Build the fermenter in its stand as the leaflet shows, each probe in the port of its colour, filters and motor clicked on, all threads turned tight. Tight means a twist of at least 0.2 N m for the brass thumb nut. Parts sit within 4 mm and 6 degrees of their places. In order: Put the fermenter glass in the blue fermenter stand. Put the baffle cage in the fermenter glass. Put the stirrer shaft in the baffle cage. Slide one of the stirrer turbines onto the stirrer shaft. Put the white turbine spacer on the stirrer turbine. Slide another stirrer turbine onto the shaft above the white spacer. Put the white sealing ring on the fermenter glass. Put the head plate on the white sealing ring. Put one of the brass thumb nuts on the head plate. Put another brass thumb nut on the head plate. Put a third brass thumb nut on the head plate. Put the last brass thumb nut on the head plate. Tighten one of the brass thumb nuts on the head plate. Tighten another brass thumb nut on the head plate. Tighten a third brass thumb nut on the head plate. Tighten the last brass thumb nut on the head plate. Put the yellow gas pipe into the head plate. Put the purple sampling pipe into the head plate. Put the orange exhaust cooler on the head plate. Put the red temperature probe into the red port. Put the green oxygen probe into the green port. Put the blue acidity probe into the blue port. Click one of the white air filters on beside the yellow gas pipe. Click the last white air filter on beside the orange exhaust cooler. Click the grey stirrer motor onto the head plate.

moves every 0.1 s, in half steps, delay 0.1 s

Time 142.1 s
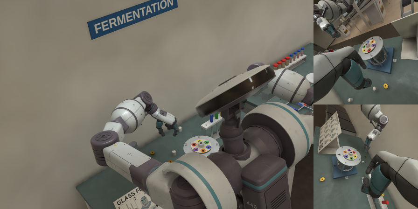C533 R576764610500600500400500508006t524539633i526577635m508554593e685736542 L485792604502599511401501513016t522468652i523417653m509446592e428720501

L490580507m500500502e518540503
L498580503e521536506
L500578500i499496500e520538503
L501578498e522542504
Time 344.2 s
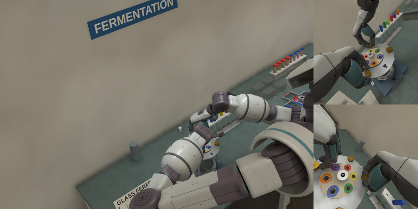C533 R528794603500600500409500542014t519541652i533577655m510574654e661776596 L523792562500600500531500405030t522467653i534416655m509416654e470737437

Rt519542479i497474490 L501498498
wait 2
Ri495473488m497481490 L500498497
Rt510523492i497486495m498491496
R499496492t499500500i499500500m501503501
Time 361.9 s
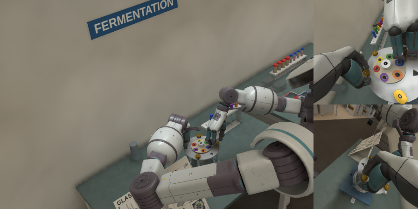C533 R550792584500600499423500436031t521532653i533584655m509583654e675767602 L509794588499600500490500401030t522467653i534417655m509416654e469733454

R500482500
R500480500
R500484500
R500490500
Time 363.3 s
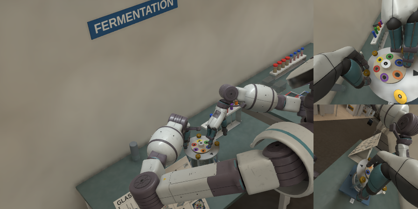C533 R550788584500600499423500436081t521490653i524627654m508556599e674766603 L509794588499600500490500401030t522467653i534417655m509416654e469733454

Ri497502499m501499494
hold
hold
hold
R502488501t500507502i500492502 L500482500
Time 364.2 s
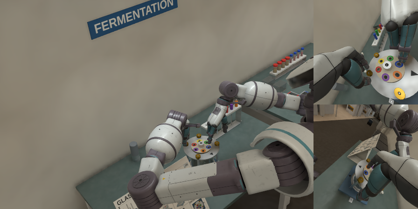C533 R551781586500600499423499436063t522501653i522615655m509555593e674763605 L507784583499600500489500401030t522467653i534416655m509416654e467728448

R512468550501516498500t500510500i500490500 L464448412498506499500
R517488563500522497500t500511500i500490500 L464452409e490454404
R516500571500526500500t500511500i500489500 L464452409498504499500
R517510573500526500500t500510500i500489500 L464452412498504499500
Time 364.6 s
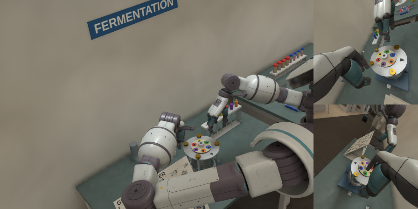C533 R553777598501600499415500447044t522514653i522602655m509555593e678760607 L499774565499600500486500401030t522467653i534416655m509417654e465719429

R516510571502526501500t499510500i500489500 L465454415498504499500
R516510571502526501500t500509500i501490500 L469460423498504499500
R516512571502526501500t500509500 L473468436498504499500
R518512572501526498500t500508500i500495500 L481476455
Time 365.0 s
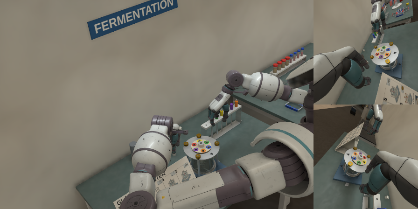C533 R557779612500600499407500464026t521525653i522589655m509555593e685759607 L493766549499600501483500401030t522467653i534416655m509417654e467713412

R518512572501526498500t500503500i500496500 L488486473
R516512571502526501500t500503500 L494492488
R516512571502526501500t501509498i502490498m500500498 L498498496
R516512571503526500500t500501500i500499500m499500500
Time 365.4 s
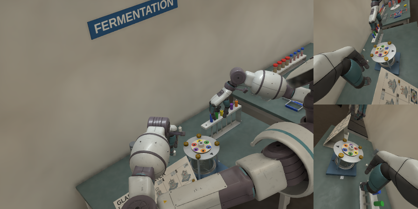C533 R560782627500600499402500482017t522532653i523584654m509555593e689758606 L492764546500600500483500401030t522467653i534416655m509417654e468711408

R516510571503526500500t500505499i500495499m500500499
R516510571502526501500t499497501i499504501m500500501
R516510571500526500500
R516510571501526498500
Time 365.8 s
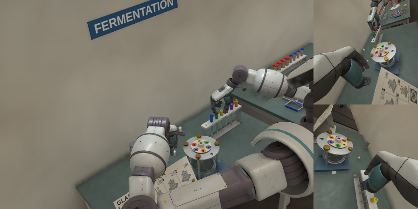C533 R563784641500600499400500500016t521532653i523584655m509555593e691757606 L492764546500600500483500401030t522467653i534416655m509417654e468711408

R516512571503526500500
R516512571503526500500
R517510566502524501500
R514508561502522501500
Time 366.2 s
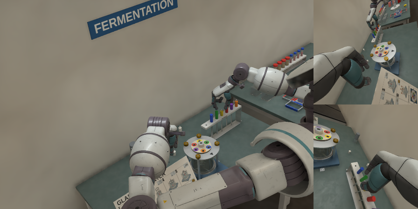C533 R567786656500600499402500518018t521532654i523585655m509555593e692757607 L492764546500600500483500401030t522467653i534416655m509417654e468711408

R513510553503520500500
R508516539501514498500
R506520525501510498500
R503520512
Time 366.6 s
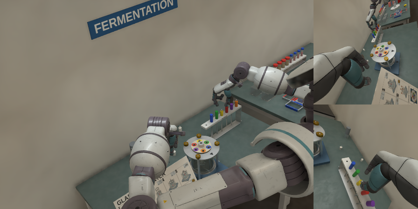C533 R569789664501600499404501529018t521532654i523585655m509555593e691757607 L491764546500600500483500401030t522467653i534416655m509417654e468711408

R501516506
R499508502502500501500
hold
R501500498
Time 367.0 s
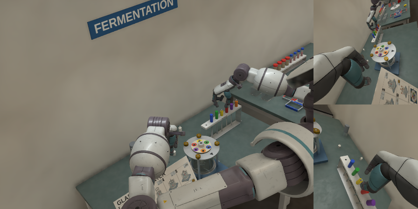C533 R569792665500600500405500530018t521532654i523585655m509555593e691758606 L492764546500600500483500401030t522467653i534416655m509417654e468711408

hold
hold
hold
R500516500
R500534497
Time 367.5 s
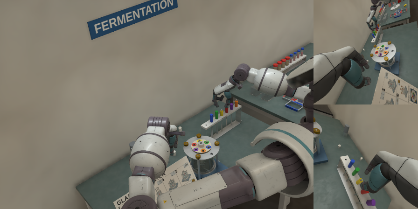C533 R569792665500600500405500530018t521532654i523585655m509555593e691758606 L491763546500600500483500401030t522467653i534416655m509417654e468711408

R500546497
R500544500t500503500i500498500
R500536500t500507500i500495500
R501528498
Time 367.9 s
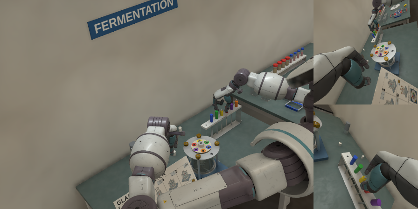C533 R569801665500600500404500530014t521534654i523583655m509555593e691761604 L492764546500600500483500401030t522467653i534416655m509417654e468711408

R498514499i500495500
R500506500t501506499i501494499m500500499
Rt500500499i500499500m500499500
Rt500504499i500496499m500500499
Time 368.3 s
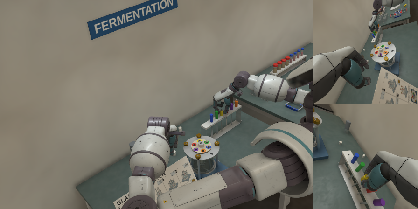C533 R569803665500600500405500530005t522540653i523577655m509554593e691762603 L491764546500600500483500401030t522467653i534416655m509417654e468711408

Rt501511497i502489497m500500497
Rt502520494i503481494m500499496
Rt502521493i503479493m500500496
Rt502521493m500500496
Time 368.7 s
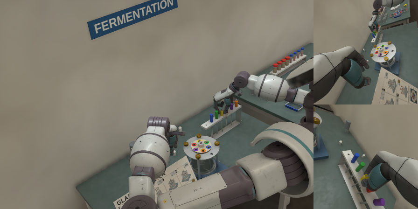C533 R569803665500600500405500530002t522542652i524575654m509554589e691762603 L492764546500600500483500401030t522467653i534416655m509417654e468711408

Ri504480493m500500496
Rm500500496
Rm500500496
hold
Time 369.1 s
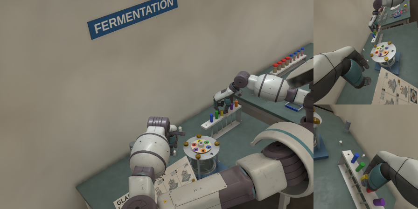C533 R569803665500600500405500530002t522542653i525575655m509554584e692762603 L492764546500600500483500401030t522467653i534416655m509417654e468711408

R500496500m500500496
R500480500
R500456500
R500430500t503521493m500502498
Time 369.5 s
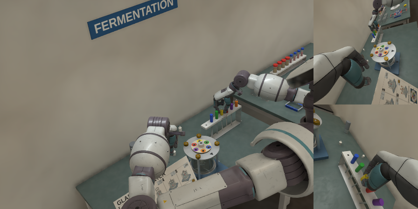C533 R569799665500600500404500530002t522543653i526575655m509554580e692760604 L491764546500600500483500401030t522467653i534416655m509417654e468711408

R500416500e503466520
R500406500
R500406500
R500406500
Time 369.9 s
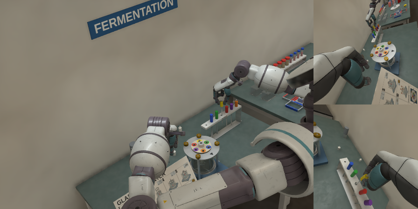C533 R569781665500600500405500530003t522543653i526575655m509556578e691753608 L492764546500600500483500401030t522467653i534416655m509417654e468711408

R500404500
R500398500
R498392496
R494390488
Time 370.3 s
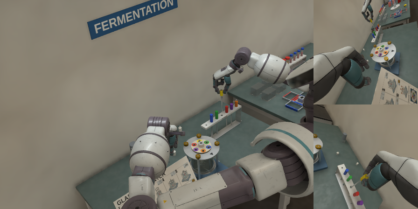C533 R569760665500600500405500530003t522543653i526575655m509556578e689746613 L492764546500600500483500401030t522467653i534416655m509417654e468711408

R486392476
R476402459499498502500
R464414442499496502500
R456432426500494500500
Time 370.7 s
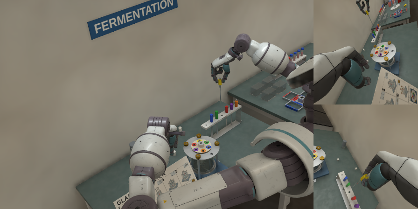C533 R564740657499600500404499529003t522543653i526575655m509556578e683740616 L492764546500600500483500401030t522467653i534416655m509417654e468711408

R450448414498494499500t504521493e459482511
R447466408498492499500
R444478406500492500500
R443494403500492500500
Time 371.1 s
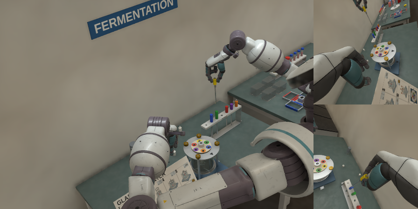C533 R554732639500600500403500524003t522543653i526575655m509556578e674738618 L492764546500600500483500401030t522467653i534416655m509417654e468711408

R443506403500494500500
R445520404497494500500
R446530406497492500500
R448542410500492500500
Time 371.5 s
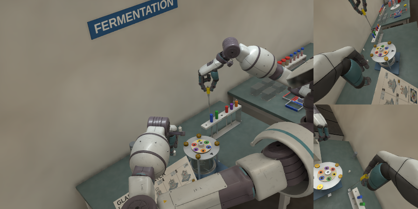C533 R543735619500600500402500519003t522543653i526575655m509556578e664742617 L491764546500600500483500401030t522467653i534416655m509417654e468711408

R449548413500494500500
R449554415499494502500
R451552419499494502500
R459548428499494502500
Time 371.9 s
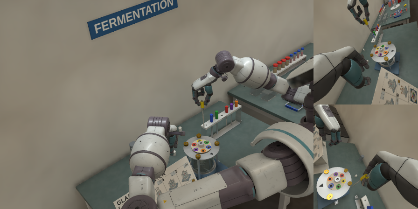C533 R532746601500600500401500515003t522543653i526575655m509556578e655749613 L491764546500600500483500401030t522467653i534416655m509417654e468711408

R467540442500494500500
R480534464t505521493
R489528481
R498516496 L500500500
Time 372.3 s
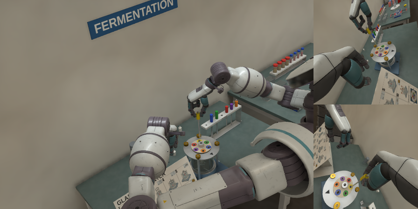C533 R527753593500600500401500512003t524543653i526575655m509556578e651753610 L491764546500600500483500401030t522467653i534416655m509417654e468711408

hold
hold
hold
hold
R500504500502500501500
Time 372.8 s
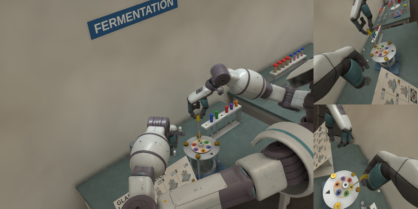C533 R527754593500600500401500512003t524543653i526575655m509556578e652754610 L491764546500600500483500401030t522467653i534416655m509417654e468711408

R500508500503500502500
R500512500503500502500
R500510500503500502500
R501510498
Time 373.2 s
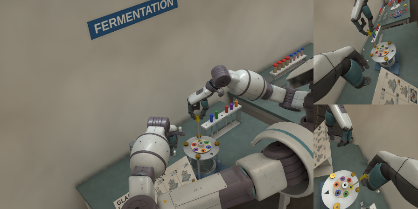C533 R527755593498600502401498512003t524543653i526575655m509556578e653755610 L491764546500600500483500401030t522467653i534416655m509417654e468711408

R501510498
R500512500
R499510502t502521492
R499510502
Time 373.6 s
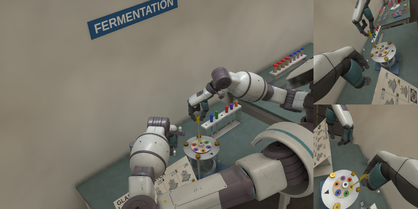C533 R527758592498600502401498512003t524543653i526575655m509556578e654756609 L491764546500600500483500401030t522467653i534416655m509417654e468711408

R500508500
hold
R500502500
R500500500
hold
R500502500
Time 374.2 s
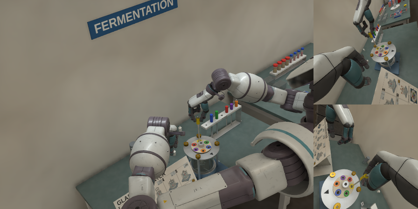C533 R527759593498600502401498512002t524543652i526575655m509556578e654757609 L491764546500600500483500401030t522467653i534416655m509417654e468711408

R500518500
R500536500
R500554500501500498500
R500562500
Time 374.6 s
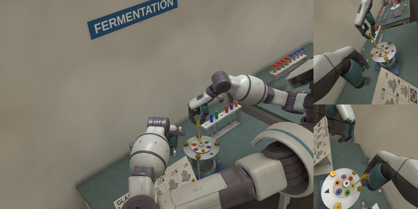C533 R527765593499600502401498512002t524543652i526575655m509556578e656759607 L491764546500600500483500401030t522467653i534416655m509417654e468711408

R500568500
R501572498
R502568501
R502562501
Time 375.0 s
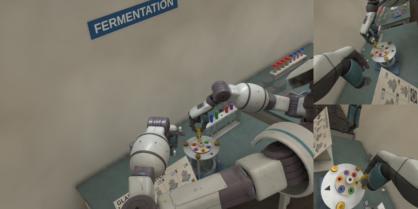C533 R527779593499600503401498512002t524543652i526575655m509556578e660765604 L491764546500600500483500401030t522467653i534416655m509417654e468711408

R502550501
R500538500e512508494
R500528500
R500520500
